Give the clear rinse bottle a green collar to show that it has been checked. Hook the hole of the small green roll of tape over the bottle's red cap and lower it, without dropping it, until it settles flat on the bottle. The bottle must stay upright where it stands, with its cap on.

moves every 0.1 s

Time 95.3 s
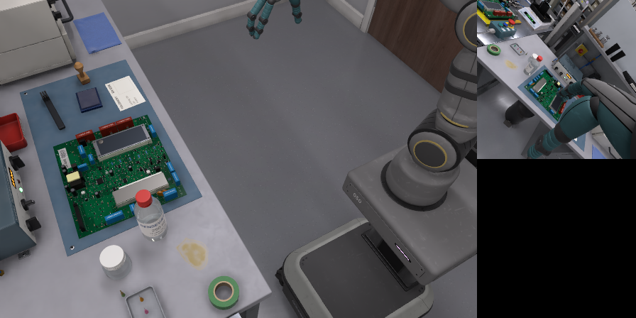C553 R519614420500600500412500453081t513490603i518589604m503590605e596584383

R499500500
R498501495
R496504488
R493508475
R490513463499501499500
R488517452
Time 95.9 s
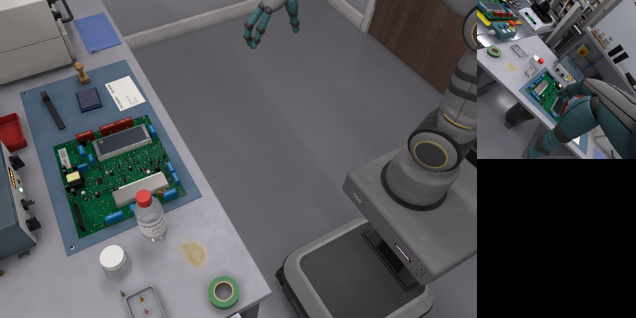C553 R517616413500600500412500453081t513490603i518589604m503590605e599584380

R486522445
R485525442499500500500
R485528441498500499500
R485529442498501499500
R485531443
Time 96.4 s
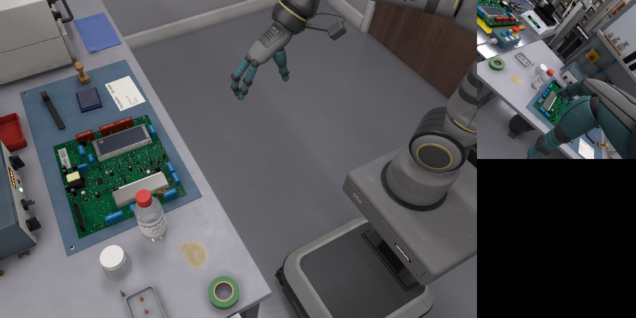C553 R511627388501600498411500454081t513490603i518589604m503590605e604584374

R486533444499501500500
R486534445498500500500
R486535445
R486536446498501499500
R487538447
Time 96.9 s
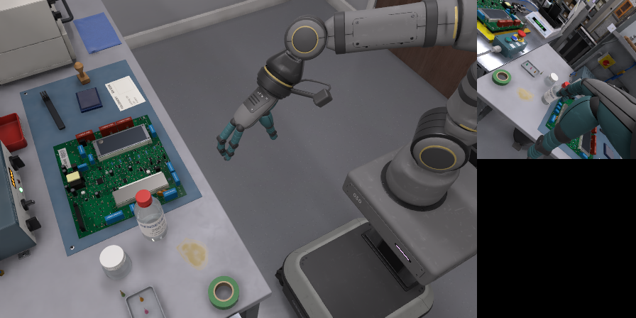C553 R506640366502600496411500455081t513490603i518589604m503590605e603584374

R487539448
R487541449498500500500
R487541449498500500500
R487542450498501500500
R487543451498501500500
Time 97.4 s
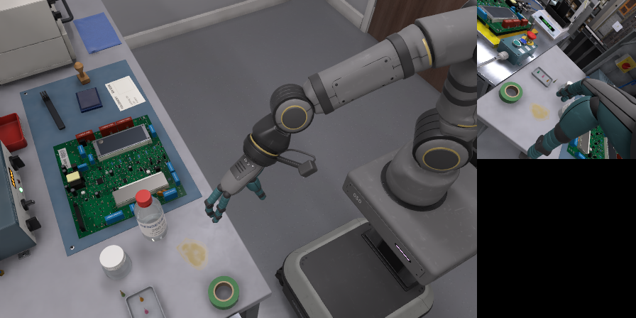C553 R500660342504600494410501456081t513490603i518589604m503590605e591585376

R487544452
R487545452
R488543456499500500500
R489539461
R492531470
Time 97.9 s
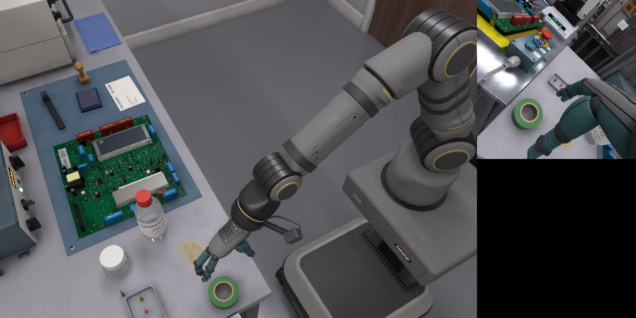C553 R495678322504600492410500456081t513490603i518589604m503590605e573591373

R494523479
R496514488
R497507495
hold
hold
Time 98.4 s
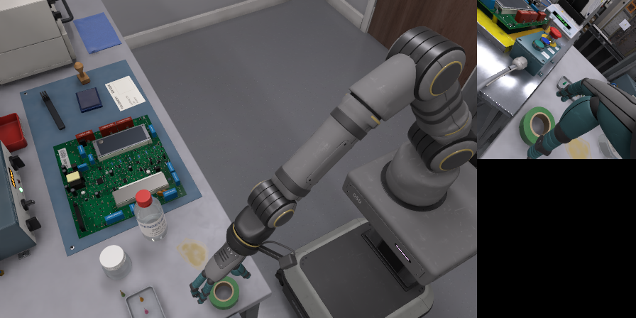C553 R493685316504600492410500456081t513490603i518589604m503590605e569594368

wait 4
R499499501
hold
hold
hold
R501506501
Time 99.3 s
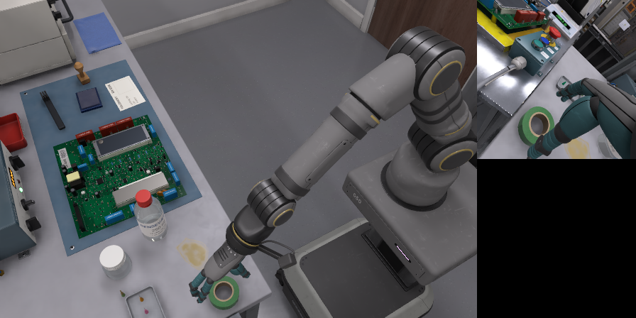C553 R493685316504600492410500456081t513490603i518589604m503590605e569594368

R501514502
R501522502
R500526502
R500523501
R500517500
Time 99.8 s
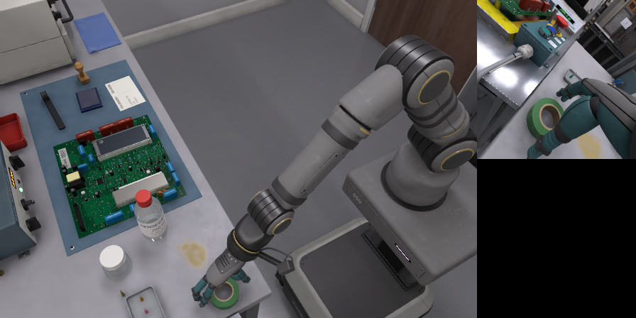C553 R494694316504600492410500456081t513490603i518589604m503590605e565597366

R500509500
hold
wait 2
Rt500502501i500498501m500497500
Rt500505501i500495501m500495500
Rm500495500
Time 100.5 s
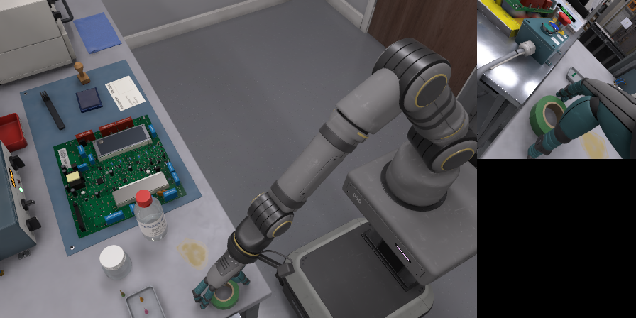C553 R494695316504600492410500456081t513492604i518587605m503587605e564597365

Rt500506500i500495500m500495500
Rt500506500i500495500m500495500
Rt500506500i500495500m500495500
Rt500506500i500495500m500495500
Rt500506500i500495500m500495500
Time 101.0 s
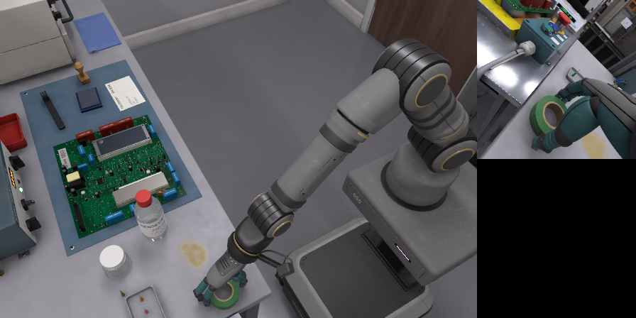C553 R494695316504600492410500456065t513501604i518578605m504579605e564597365

Rt500506500i500495500m500495500
Rt500506500i500495500m500495500
Rt500501500i500499500m500495500
Rm500495500
Rt500506500i500497500m500499500
Rt500515500i500492500m500498500
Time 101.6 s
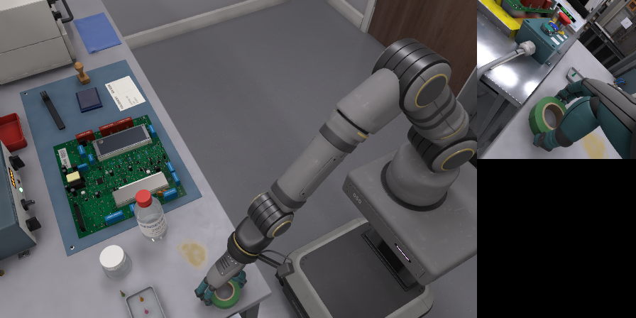C553 R494695316504600492410500456057t513504604i518575605m504573605e564597365

Rt501522498i500487499m500496499
Rt501521498m500493499
R500499501i499486500m500492499
R499494501
R498487502
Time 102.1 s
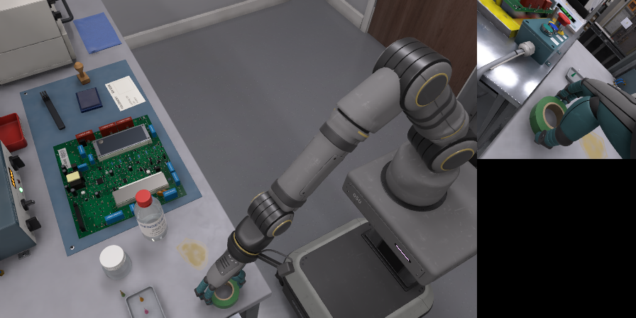C553 R494694317504600492410500456054t513507605i518573606m503574605e565597366

R495475504i499486499
R491465508
R484456514
R478451520
R473451524
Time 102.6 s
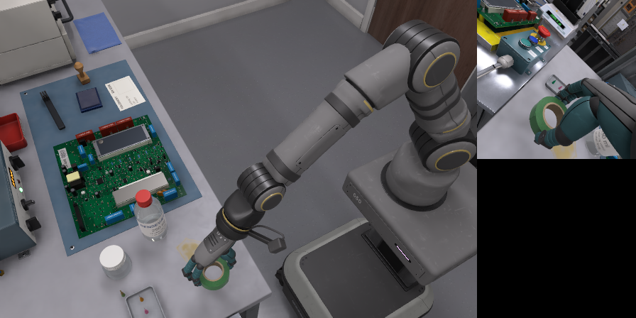C553 R488678322504600492410500456054t513507605i518573605m503573605e568594372

R470452527
R467456530
R465459532e490507517
R462464534e484511516
R460468536
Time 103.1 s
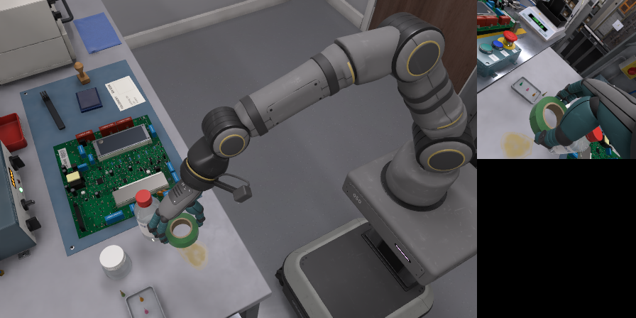C553 R473660335504600492410500456054t513507605i518573605m503573605e566595379

R459475537
R460481536
R465490532
R470497527
R478502520
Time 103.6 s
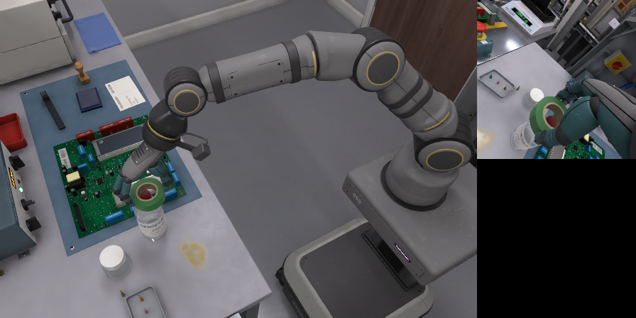C553 R457654349504600492410500456054t513507605i518573605m503573605e555604383

R485503513
R492502507
hold
hold
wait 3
Rt500521497m501493499
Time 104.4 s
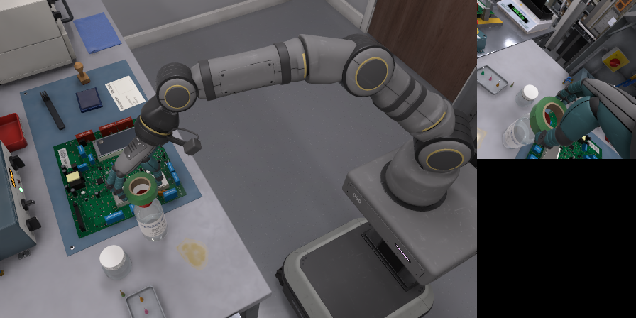C553 R455655352504600492410500456054t513507605i518573605m503573605e552608384

R501499499
hold
hold
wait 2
R499502499499500499500
R499505498498500499500
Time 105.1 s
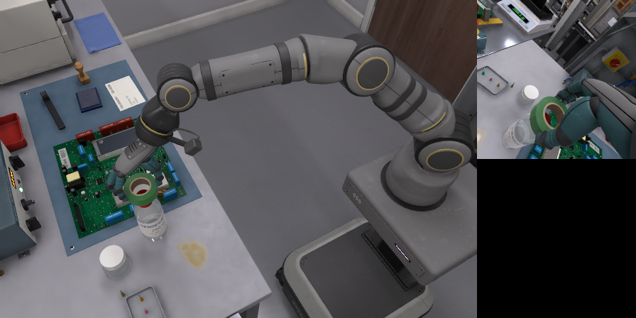C553 R455655351504600492410500456054t512507604i518573605m503573605e552608384

R499508498
R500511499
R500513500
R500515501
R500515501
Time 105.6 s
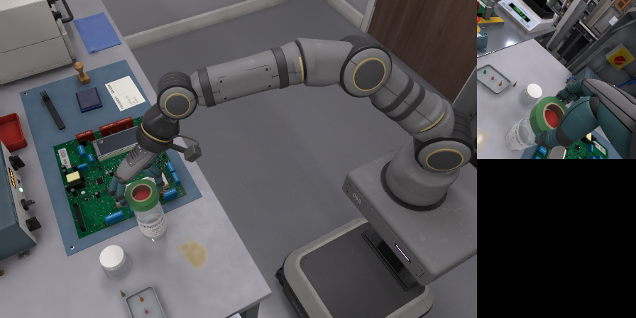C553 R455660351505599491410500456054t512507604i518573605m503573605e551609384

R500514500
R500511500
R500509500
R500506500t502521498
R500504500
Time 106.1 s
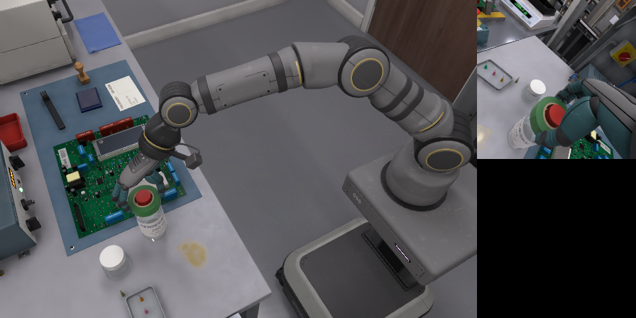C553 R455664351505599491410500456054t512507604i518573605m503573605e551610385

hold
hold
hold
Rt501516499i499490500m500495500
Rt500505500i500497500m500498500
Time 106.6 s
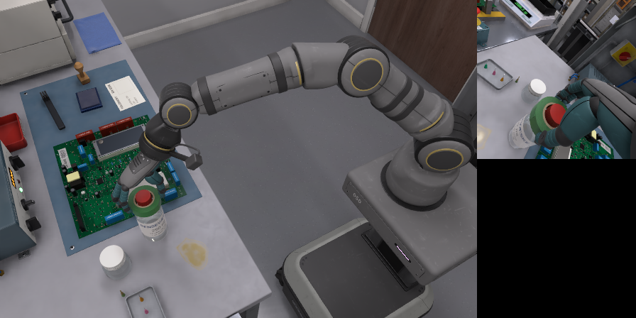C553 R455665351505599491410500456054t512506605i518573605m503573605e551610385

Rt500499500i500501500m500501500
Rt500499500i500501500m500501500
Rt500499500i500502500m500502500
Rt500498500i500502500m500503500
Rt500494500i500505500m500506500
